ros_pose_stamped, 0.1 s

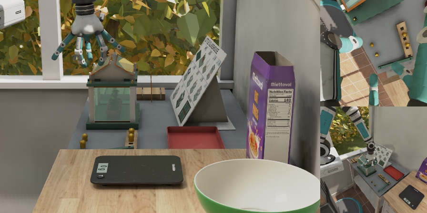R 459 -52 257, 7 8 -99, 30 -95 -5, 70, tips 0 -43 146, 109 -35 132, 25 35 146, -25 35 146, -113 -36 129. Base. Camera 809 -1714 594, -7 96 -28, 100 8 1
pose: {position: {x: 0.4586, y: -0.0519, z: 0.2569}, orientation: {x: -0.987, y: -0.152, z: -0.043, w: 0.032}}
gripper: {position: 0.0700}
thumb: {thumb_x: 0.0000, thumb_y: -0.0428, thumb_z: 0.1463}
index: {index_x: 0.1094, index_y: -0.0354, index_z: 0.1324}
middle: {middle_x: 0.0251, middle_y: 0.0348, middle_z: 0.1465}
ring: {ring_x: -0.0254, ring_y: 0.0350, ring_z: 0.1460}
little: {little_x: -0.1127, little_y: -0.0363, little_z: 0.1289}
base: {forward: 0.0000, left: 0.0000, turn_left: 0.000}

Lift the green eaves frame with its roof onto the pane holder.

pose: {position: {x: 0.4811, y: -0.0099, z: 0.2691}, orientation: {x: -0.995, y: -0.100, z: -0.021, w: 0.019}}
index: {index_x: 0.1115, index_y: -0.0365, index_z: 0.1303}
middle: {middle_x: 0.0251, middle_y: 0.0350, middle_z: 0.1464}
ring: {ring_x: -0.0255, ring_y: 0.0353, ring_z: 0.1461}
little: {little_x: -0.1128, little_y: -0.0363, little_z: 0.1288}
